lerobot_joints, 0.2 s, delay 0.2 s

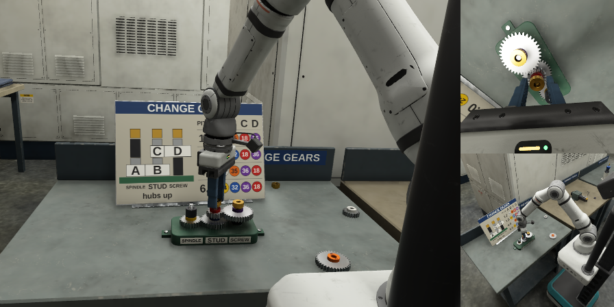R joints -29 35 108 0 38 147, 509 246 952, -1 0 -100, -88 47 1, 33. Torso joints 572. Base. Camera -316 355 1306, 95 -16 -28, -15 -99 6
{"j1.pos": -28.6, "j2.pos": 35.1, "j3.pos": 107.7, "j4.pos": 0.3, "j5.pos": 37.8, "j6.pos": 146.6, "grip.pos": 30, "t1.pos": 571.7, "forward.pos": 0.0, "left.pos": 0.0, "turn_left.pos": 0.0}

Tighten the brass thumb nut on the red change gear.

{"j1.pos": -28.8, "j2.pos": 35.2, "j3.pos": 107.7, "j4.pos": 0.0, "j5.pos": 37.7, "j6.pos": 96.8, "grip.pos": 37, "t1.pos": 571.8, "forward.pos": 0.1, "left.pos": 0.0, "turn_left.pos": 0.0}
